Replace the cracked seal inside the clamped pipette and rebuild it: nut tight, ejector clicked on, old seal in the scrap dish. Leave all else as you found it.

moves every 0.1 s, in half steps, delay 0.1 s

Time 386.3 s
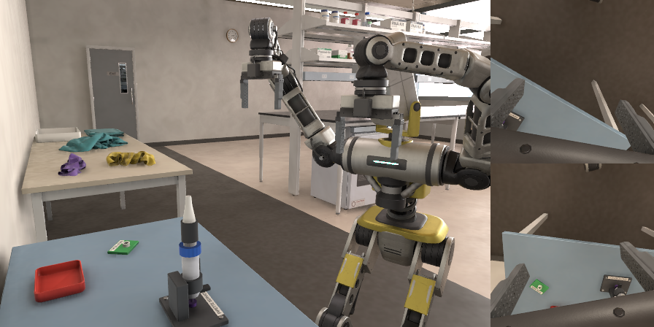C512 R510515509500600499577500436110e532494569 L566537440500600500577500436110e636496450

hold
R500496500 L500496500
R500482500e500482500 L500482500e500482500
R500466500e499464502 L500466500e500464500
R500454500e500454500 L500454500e500454500
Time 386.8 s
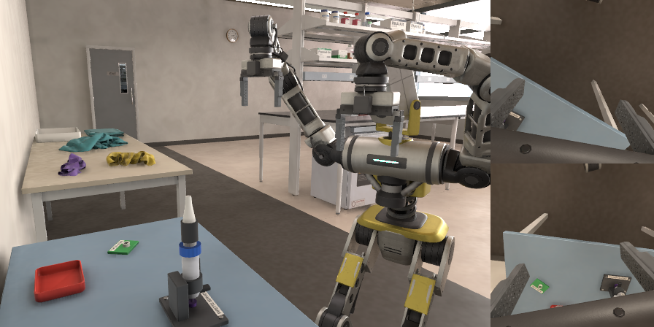C512 R510511509500600499577500436110e532491569 L565533440500600500577500436110e636492450

R500446500e502454495 L500446500e497456501
R500448500e502456495 L500448500e497458501
R500456500e501456498 L500456500e499458502
R500460500e500458500 L500460500e500458500
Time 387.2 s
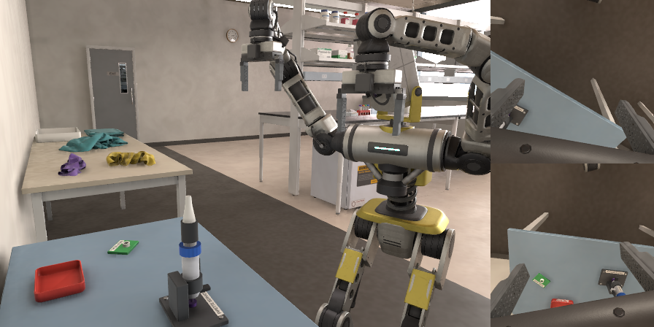C512 R510500509500600499577500436110e533481568 L566522440500600500577500436110e635483450

R500460500e499458502 L500460500e500458500
R500460500e499460502 L500460500e501458498
R500468500e498462505 L500468500e503458497
R500484500e497474507 L500484500e503470497
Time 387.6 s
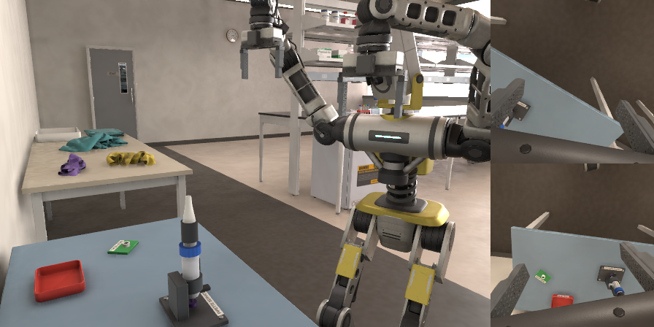C512 R510492509500600500577500436110e532472568 L566514440500600500577500436110e635474450

hold
hold
hold
hold
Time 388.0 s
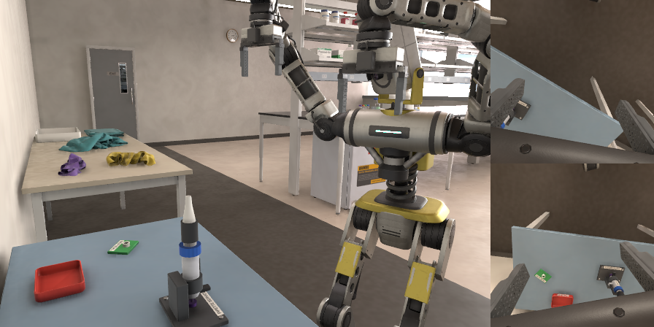C512 R510492509500600499577500436110e532471569 L566514440500600500577500436110e636472450

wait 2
R499498502500502500500
R498496505497506501500
R495496511496512500500
R492496514495516502500
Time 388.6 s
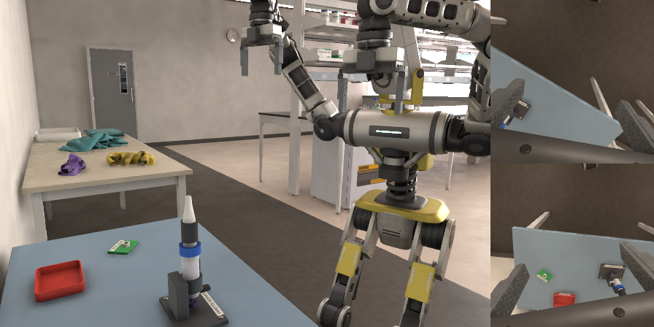C512 R510491510500600498574499433110e532471571 L566514440500600500577500436110e636472450

R490494517493518501500
R488492521491522500500e495510526
R487492525488526501500e493512530
R486492527488530501500e496512533
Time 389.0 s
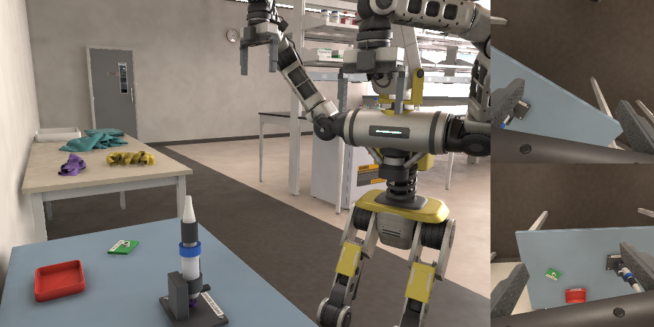C512 R507490515498600492562495422110e532473576 L566514440500600500577500436110e636472450

R485492528487534501500e499512537
R484492532486538498500e498516539
R482494536484540497500e498520543
R481494538482542496500e498524545
